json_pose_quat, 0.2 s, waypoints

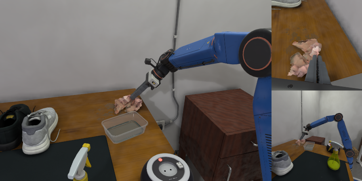R 524 -829 47, 63 -22 -74, -34 -94 -1, 3. Camera 772 84 562, -25 -86 -45, -96 27 1
{"arm": {"position": [0.524, -0.829, 0.047], "rotation": [0.059, 0.919, -0.162, 0.355], "gripper": 0.003}}

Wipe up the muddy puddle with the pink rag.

{"arm": {"position": [0.531, -0.833, 0.073], "gripper": 0.005}}
